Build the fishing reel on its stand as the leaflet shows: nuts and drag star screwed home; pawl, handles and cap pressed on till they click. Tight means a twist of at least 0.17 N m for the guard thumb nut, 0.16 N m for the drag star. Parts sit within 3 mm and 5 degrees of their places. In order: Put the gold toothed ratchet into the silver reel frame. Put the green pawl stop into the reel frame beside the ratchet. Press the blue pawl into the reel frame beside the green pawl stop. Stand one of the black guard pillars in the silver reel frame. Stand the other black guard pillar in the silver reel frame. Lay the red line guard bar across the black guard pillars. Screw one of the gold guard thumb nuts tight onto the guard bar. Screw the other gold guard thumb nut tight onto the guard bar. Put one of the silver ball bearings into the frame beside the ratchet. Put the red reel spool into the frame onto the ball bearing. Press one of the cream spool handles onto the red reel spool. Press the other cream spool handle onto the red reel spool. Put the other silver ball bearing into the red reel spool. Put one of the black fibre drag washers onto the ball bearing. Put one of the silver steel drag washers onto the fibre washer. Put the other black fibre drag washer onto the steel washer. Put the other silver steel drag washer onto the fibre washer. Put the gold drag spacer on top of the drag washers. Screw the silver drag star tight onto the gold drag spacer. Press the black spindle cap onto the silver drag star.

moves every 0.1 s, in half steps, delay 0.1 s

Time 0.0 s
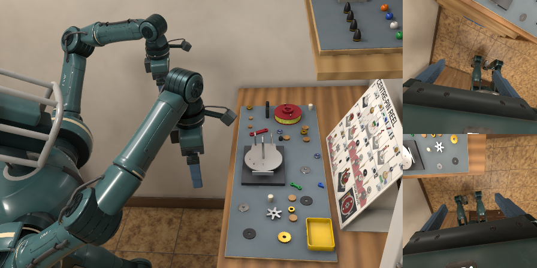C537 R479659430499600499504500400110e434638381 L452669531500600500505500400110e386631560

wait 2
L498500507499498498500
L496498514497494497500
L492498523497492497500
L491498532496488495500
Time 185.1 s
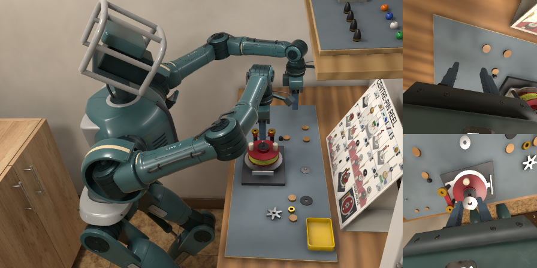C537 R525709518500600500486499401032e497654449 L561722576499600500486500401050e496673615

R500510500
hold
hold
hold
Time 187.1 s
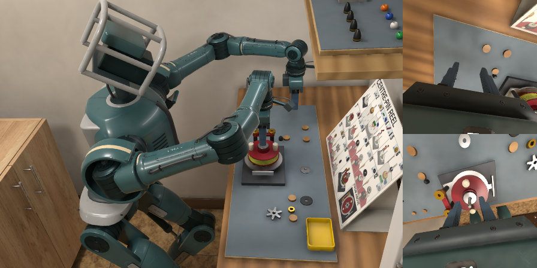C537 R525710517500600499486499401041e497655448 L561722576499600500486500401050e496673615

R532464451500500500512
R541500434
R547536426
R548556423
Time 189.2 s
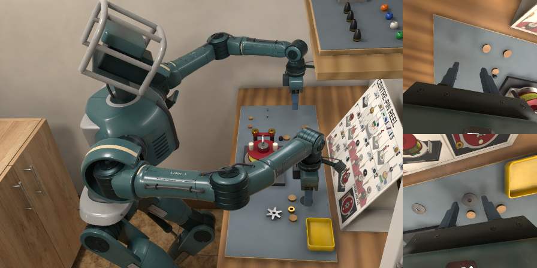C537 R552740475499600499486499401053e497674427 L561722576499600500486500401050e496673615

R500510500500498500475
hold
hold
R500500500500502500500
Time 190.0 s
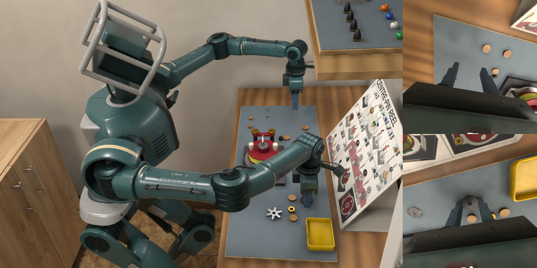C537 R552742475499600500486499401036e497674427 L561722576499600500486500401050e496673615

R487424518
R476416538
R465424558
R454440572
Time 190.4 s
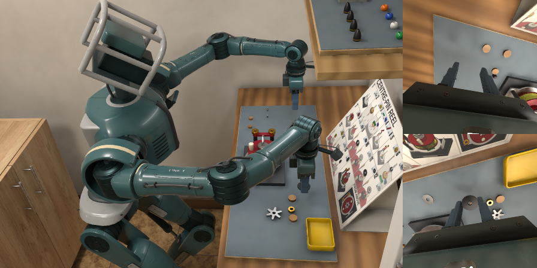C537 R549725481500600500486500401035e496665429 L561722576499600500486500401050e496673615

R450450579
R449454582e501466539
R449454582e500466544
R449454582e499468548
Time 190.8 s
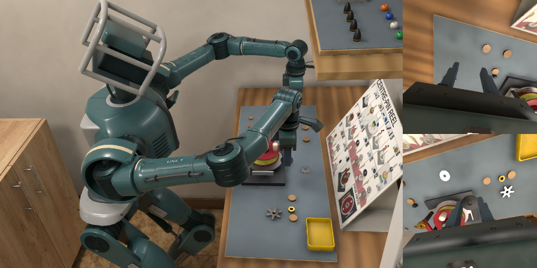C537 R538713498500600499486499401035e496657437 L561722576499600500486500401050e496673615

R448454580
R451460575
R464486556
R480512533
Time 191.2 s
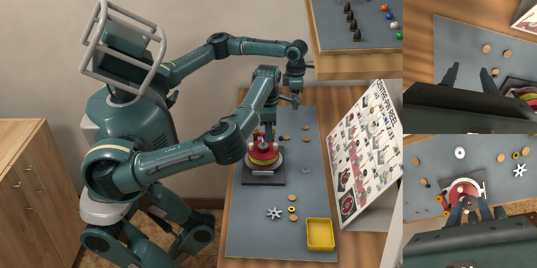C537 R528705513500600499486499401035e496652446 L561722576499600500486500401050e496673615

R492514515
hold
R500500500
hold
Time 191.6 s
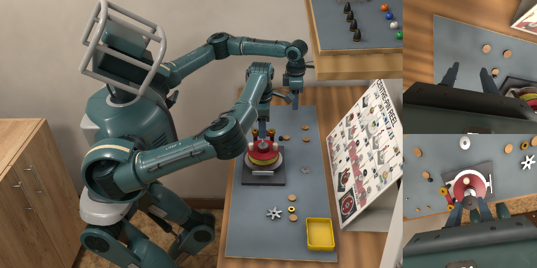C537 R525706518500600500486500401035e496653449 L561722576499600500486500401050e496673615

R500500500500498500500
R500500500
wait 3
R500504500
R502508499
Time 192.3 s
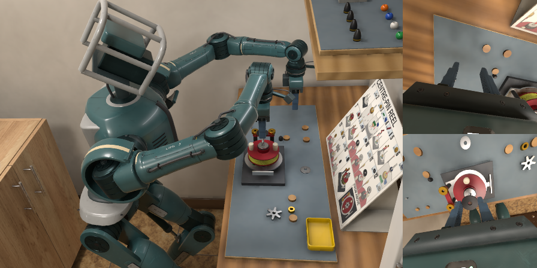C537 R525707518500600500487500401035e496653449 L561722576499600500486500401050e496673615

R502510499
R502510499
R502512499
R500512500
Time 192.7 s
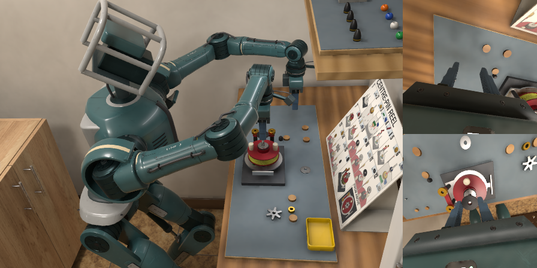C537 R525709518500600500487500401035e497654449 L561722576499600500486500401050e496673615

R500510500
R500506500
hold
hold
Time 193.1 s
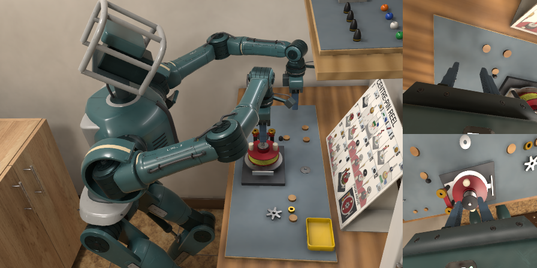C537 R525711518500600499487499401035e497655449 L561722576499600500486500401050e496673615

R500502500
R500520500
R500538500
R500536500
R500526500500500500514
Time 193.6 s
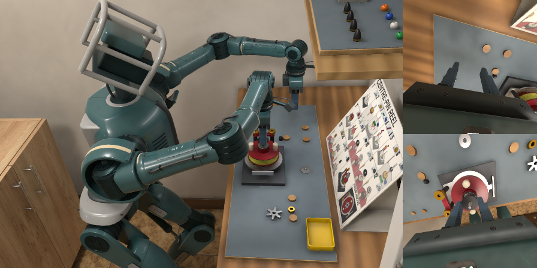C537 R525716518500600499487499401035e498658449 L561722576499600500486500401050e496673615

R499514498500500500510
R500506500
hold
hold
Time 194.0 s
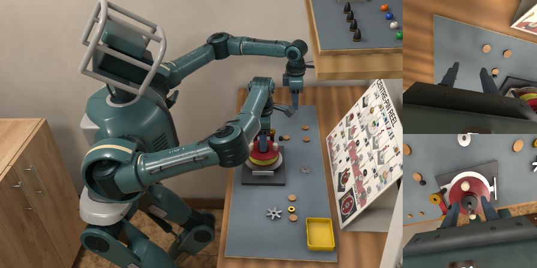C537 R525719518500600500487499401049e498659448 L561722576499600500486500401050e496673615

hold
hold
hold
R500474500
R499446498500502500500
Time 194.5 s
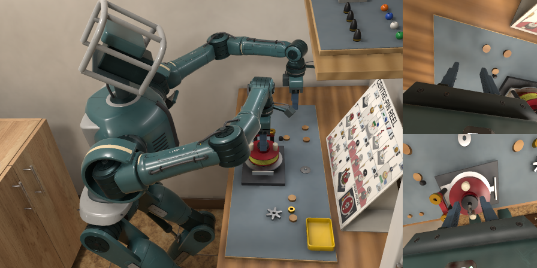C537 R525718518500600499487499401045e498658449 L561722576499600500486500401050e496673615

R500426487500504500500
R504422470500512500490
R508452441500540500500
R513490417500570500500e484480432
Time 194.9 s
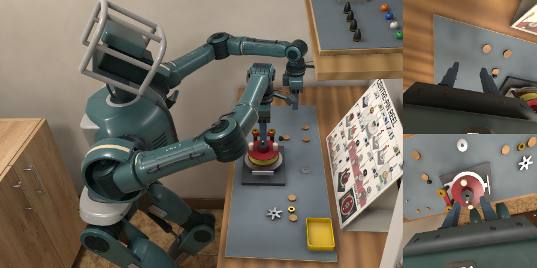C537 R526703513500600500478500402037e495651443 L561722576499600500486500401050e496673615

R516516406500578500500e481490422
R517526401500576500500e479498421 L501500496
R516530397500576500500e477506421 L499504475
R516530397500576500500e474508424 L498506451
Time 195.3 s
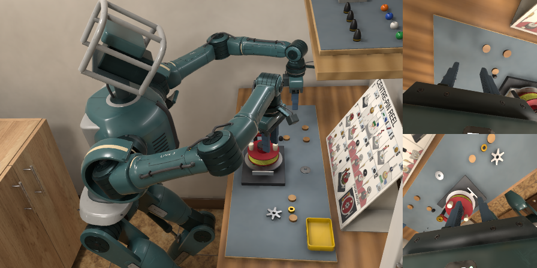C537 R529706492500600500428500431035e491650425 L561722575499600500486500401050e497673614

R514530400500576500500 L496510424
R514528400500574500500 L495514406
R516530399501574502500 L495514399
R516530399500574500500 L497514397e535500442
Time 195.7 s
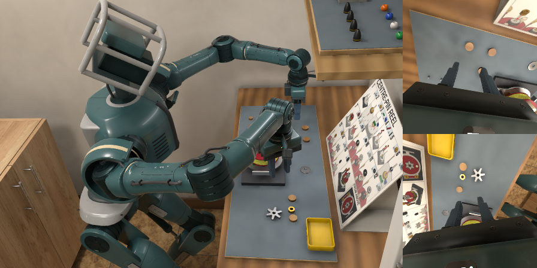C537 R532712472500600500403500475035e486652413 L560724560499600500486500401050e502674608

R516530399500576500500 L497514397e535498435
R514528404500572500500 L495512397e531500435
R510526428500554500500 L495514397
R507524452498534501500 L495516397
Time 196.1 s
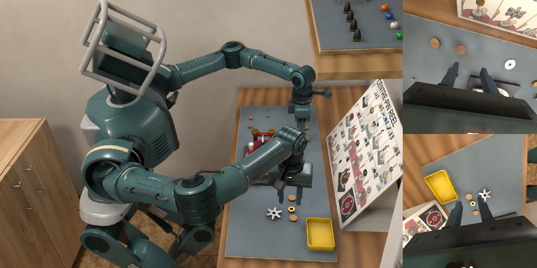C537 R536719448500600500407500536035e478656400 L559728535500600500486500401050e511674590

R503514476498518501500 L497514399
L497514405
L496516424
R501500502 L497518453
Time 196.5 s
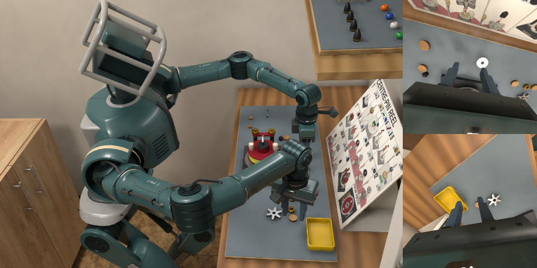C537 R537722444500600500412500547035e477657399 L558731515500600500486500401050e514676577

L500510477
L500504494
hold
hold
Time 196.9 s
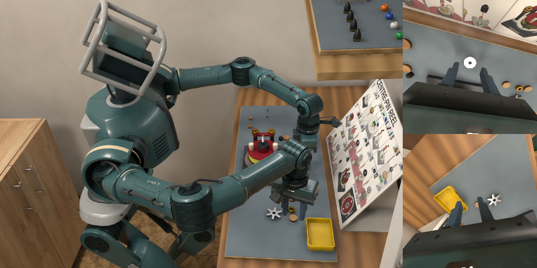C537 R537722444500600499412500547035e477657400 L558733508500600500486500401050e515678571

hold
L500516500
L500534500e501508498
L500540500
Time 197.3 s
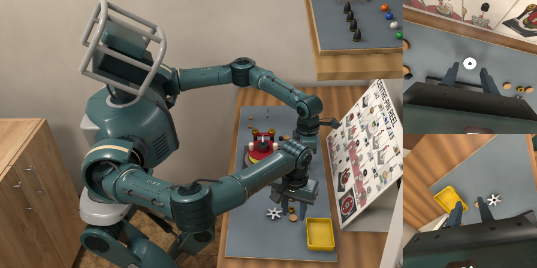C537 R537722444500600500412500547035e477657400 L558737509500600500486500401050e515679571

L499534498
L499522498
L500510500500498500475
hold
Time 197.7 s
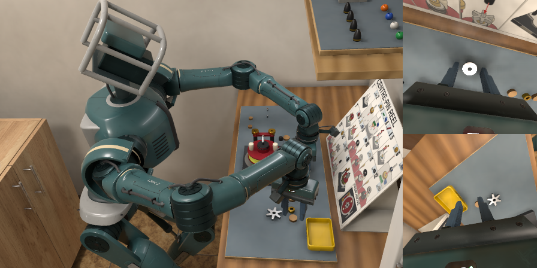C537 R537722444500600499412500547035e477657400 L558742508500600500486500401049e515681571

L500500500500502500500
hold
hold
hold
L500480500
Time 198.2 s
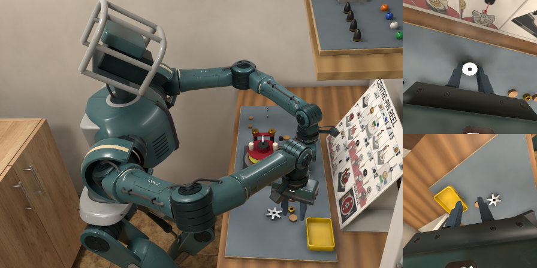C537 R537722444500600500412500547035e477657400 L558742508500600500485500401033e515681571

L500456500500500500490
L498430501
L494416502
L478414504
